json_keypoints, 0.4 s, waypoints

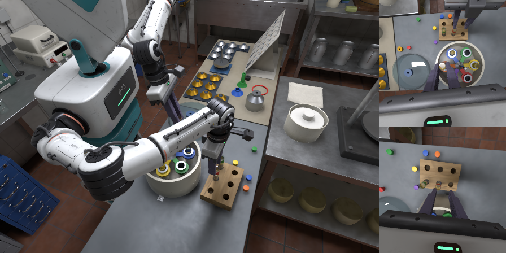R 502 -119 1015, 0 0 -100, -22 -98 0, 37. L 349 -17 1115, 27 -1 -96, -5 -100 -1, 20. Base. Camera 537 -521 1654, -19 65 -73, 97 23 -4
{"right": {"points": [502.2, -118.8, 1134.6, 508.1, -90.9, 1014.6, 495.4, -146.8, 1014.6]}, "left": {"points": [316.1, -15.8, 1230.4, 347.9, -37.1, 1114.8, 350.0, 3.2, 1115.1]}, "base": [0.0, 0.0, 0.000]}

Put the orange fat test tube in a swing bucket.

{"right": {"points": [509.4, -102.8, 1128.0, 514.1, -74.7, 1008.0, 503.8, -131.1, 1008.1]}, "left": {"points": [302.9, -20.0, 1224.5, 335.5, -38.5, 1109.1, 335.5, -2.2, 1108.9]}}
